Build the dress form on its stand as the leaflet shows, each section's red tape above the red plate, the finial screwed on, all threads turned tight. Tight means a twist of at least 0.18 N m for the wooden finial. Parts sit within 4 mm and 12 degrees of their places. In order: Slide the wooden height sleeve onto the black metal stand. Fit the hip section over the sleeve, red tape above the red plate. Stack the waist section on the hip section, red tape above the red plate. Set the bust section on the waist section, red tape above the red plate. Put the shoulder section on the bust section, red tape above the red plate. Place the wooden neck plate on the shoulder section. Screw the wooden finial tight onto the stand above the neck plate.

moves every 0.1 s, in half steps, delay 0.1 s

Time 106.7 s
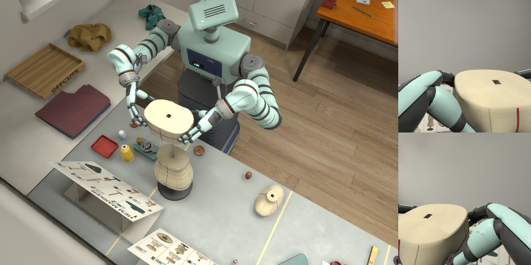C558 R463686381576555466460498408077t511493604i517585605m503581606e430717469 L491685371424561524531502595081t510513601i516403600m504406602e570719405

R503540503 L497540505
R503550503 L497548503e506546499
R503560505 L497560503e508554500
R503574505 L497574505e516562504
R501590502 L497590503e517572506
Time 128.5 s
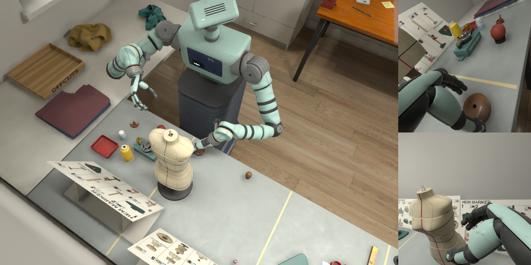C558 R455718419571556457449500414050t513508605i517570605m503570605e403751493 L506807418491598519591500542061t513496605i518424606m504422606e596790441

L501514504i500498500m500499500
hold
L500502502
hold
Lt500496500i500504500m500503501
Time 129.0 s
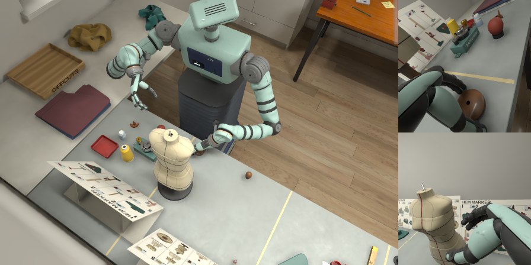C558 R455718419571556457449500414050t513508605i517570605m503570605e403751493 L506811418491598518591501542068t512501604i518420605m504421604e596792444

Lt500494500i500506500m500506501
Lt500494500
Lt500494500i500506500
Lt500494500i500506500
Lt500495500i500506500
Lt500499500i500501500m500501500
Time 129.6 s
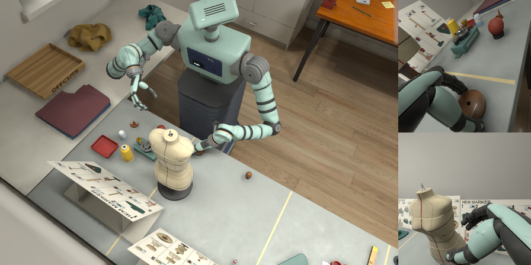C558 R454718419571556457449500414050t513508605i517570605m503570605e403751493 L505811418490598518591501542056t513494604i518428605m504422605e595793444

Lt500496500i500502500m500503500
Lt501492500i500504500m500504500
Lt501489500i500507500m500506501
hold
Lt500491499i499509499m500508500
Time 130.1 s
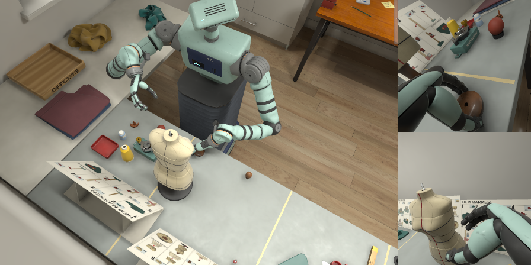C558 R455718419571556457449500414050t513508605i517570605m503570605e403751493 L505811418490598518591501542052t513490604i518430605m504422604e595793444

Lm500507500
Li499510499m500507500
Lt501490499
L504498501m500504501
L504488501
L501472502
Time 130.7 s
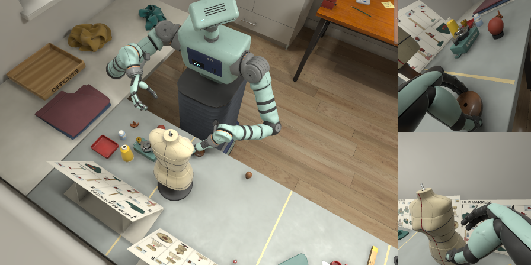C558 R454718419571556457449500414050t513508605i517570605m503570605e403751493 L505811418491598518591501542049t512490604i518430605m504426605e596792444

L500438502
L500410502e494458445
L500398502e492446437
L500396500e491436432
L499396498502496500500e489430434
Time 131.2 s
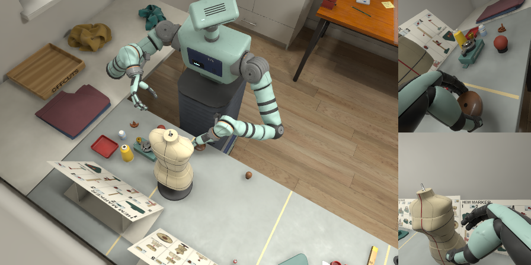C558 R455718419571556457449500414050t513508605i517570605m503570605e403751493 L506793418491598519591500542049t512490604i518430605m504427605e595783433

L495396495502492500500e486424437
L492396490500486500500e481418442
L489398485500482500500e477414448
L486400482500478500500e476412453
L482402479500474500500e472410461
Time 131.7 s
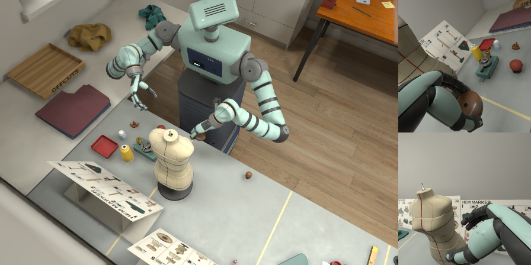C558 R455718419571556457449500414050t513508605i517570605m503570605e403751493 L504765415490598518586500551049t512490604i518430605m504427605e592761416

L483402477500472500500e473410467
L484402480500474500500e471412475
L482404479500474502500e465414482
L481402477500472502500e466414488
L481404477500470502500e463414493
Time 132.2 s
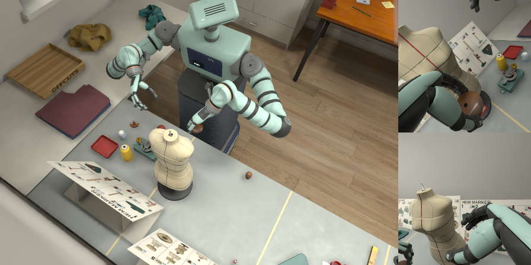C558 R455718419571556457449500414050t513508605i517570605m503570605e403751493 L499739409486598515570499572049t512490604i518430605m504427605e584735407

L481404475498468501500e461414499
L479406475498466500500e458420503
L479404475500466500500e455422508
L477404474500466502500
L481412477498470501500
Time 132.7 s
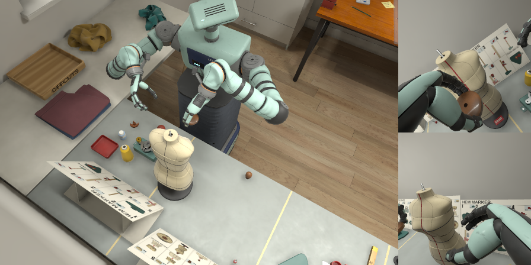C558 R455718419571556457449500414050t513508605i517570605m503570605e403751493 L493713401482598511544498590049t512490604i518430605m504427605e573710408

L489446487498482501500
hold
L502496500
L502498500498500500500
L501498502
